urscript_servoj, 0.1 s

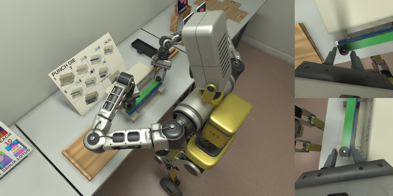R joints 97 46 -102 111 -64 64 -55, 374 -81 937, -18 45 -88, 93 38 0, 44. L joints 80 49 -74 122 -91 100 46, 363 169 948, 0 0 -100, -44 -90 0, 44. Torso joints 381. Base. Camera -95 520 1863, 38 -41 -83, -74 -68 0
servoj([1.6934, 0.8007, -1.7746, 1.9342, -1.1217, 1.1113, -0.9573]) # right
rq_move(153) # right
servoj([1.3962, 0.8530, -1.2936, 2.1344, -1.5927, 1.7528, 0.8089]) # left
rq_move(154) # left
set_torso([0.381])
set_base([0.000, 0.000, 0.0000])

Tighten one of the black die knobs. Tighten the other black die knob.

servoj([1.7186, 0.6580, -1.7757, 1.8334, -1.1214, 1.3073, -1.3023]) # right
servoj([1.3762, 0.8520, -1.2955, 2.1352, -1.6133, 1.7464, 1.2623]) # left
set_torso([0.382])
set_base([0.000, 0.000, -0.0003])
